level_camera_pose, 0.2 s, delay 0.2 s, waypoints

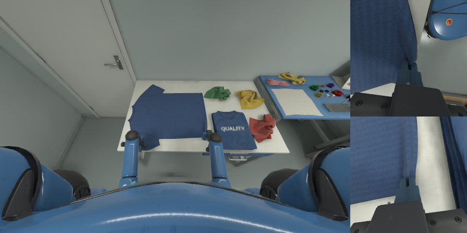R 240 856 375, 0 87 49, 100 0 -1, 4. L -248 859 269, 0 100 0, -1 0 -100, 4. Base. Head 0 57. Camera 1681, 0 84 54, 100 0 0
R560714344500587549600500499004 L438715317500600500499500400004 B500500500 E500500

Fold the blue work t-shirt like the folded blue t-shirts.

R559714331501587550600500499004 L438715306500600500499500400004 E501500
